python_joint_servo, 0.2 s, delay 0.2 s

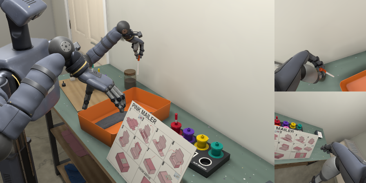R joints 89 54 -50 122 -99 100 -132, 459 -200 1321, 0 0 -100, 97 26 0, 96, tips 15 -12 123, 21 106 124, 4 106 125, -13 107 122, -28 104 102. L joints -9 58 50 110 31 -108 39, 342 652 1182, 0 3 -100, -42 -91 -2, 4, tips 15 -38 124, 24 -57 126, 6 -57 125, -10 -43 56, -22 -42 51. Torso joints 831. Base. Camera 792 -974 1783, -24 86 -44, 96 26 -2
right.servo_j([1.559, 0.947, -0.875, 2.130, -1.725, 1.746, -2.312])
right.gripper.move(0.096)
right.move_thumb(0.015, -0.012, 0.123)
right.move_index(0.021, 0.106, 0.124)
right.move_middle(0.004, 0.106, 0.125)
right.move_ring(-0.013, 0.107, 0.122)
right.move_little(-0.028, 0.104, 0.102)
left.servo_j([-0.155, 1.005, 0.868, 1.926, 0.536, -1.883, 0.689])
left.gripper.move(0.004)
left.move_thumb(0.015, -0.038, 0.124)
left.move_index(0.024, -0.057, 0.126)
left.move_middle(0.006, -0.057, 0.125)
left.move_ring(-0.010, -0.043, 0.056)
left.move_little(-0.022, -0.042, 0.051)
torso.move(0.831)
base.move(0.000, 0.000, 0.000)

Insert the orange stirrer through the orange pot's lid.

right.servo_j([1.556, 0.949, -0.875, 2.132, -1.725, 1.744, -2.312])
left.servo_j([-0.023, 1.083, 0.589, 1.975, 0.699, -1.783, 0.720])
left.gripper.move(0.000)
left.move_thumb(0.017, -0.048, 0.120)
left.move_index(0.023, -0.050, 0.123)
left.move_middle(0.006, -0.053, 0.123)
left.move_ring(-0.010, -0.044, 0.055)
left.move_little(-0.022, -0.041, 0.052)
torso.move(0.832)
